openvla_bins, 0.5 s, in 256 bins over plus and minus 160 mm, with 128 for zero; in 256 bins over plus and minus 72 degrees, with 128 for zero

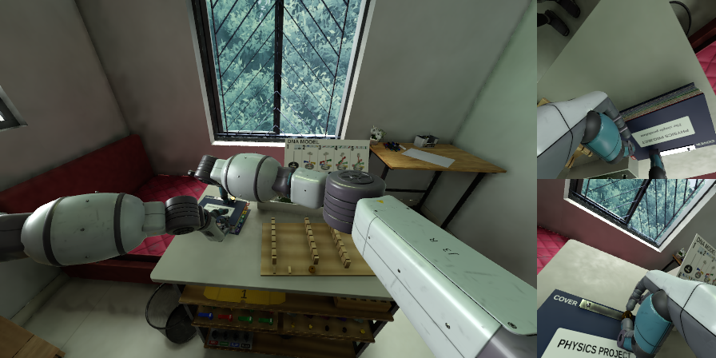R -162 98 822, 1 85 53, 46 -48 75, 6, tips 24 39 133, 27 78 135, 9 54 84. L -168 145 706, 25 -28 93, -19 -95 -24, 0, tips 22 -43 153, 24 -73 155, 9 -54 93. Base. Head 0 32. Camera 573, 0 -85 -53

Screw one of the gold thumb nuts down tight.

127 127 130 127 52 80 18 128 127 128 128 129 128 128 128 133 128 128 128 128 128 128 17 128 128 128 128 128 128 128 128 128 128 128 128 128 128
